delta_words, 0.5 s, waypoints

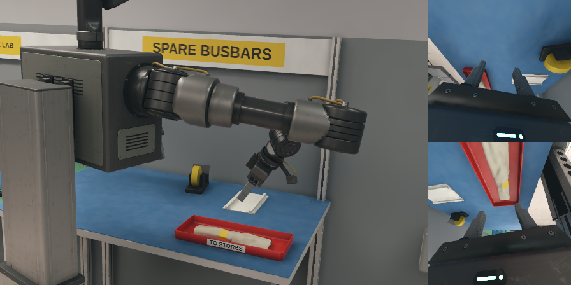R 111 460 1314, -44 84 33, -37 17 -91, 64. L -194 461 1638, 30 93 -22, 60 0 80, 60. Base. Camera 1514, 1 23 97, 100 -4 0

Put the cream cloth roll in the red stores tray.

done
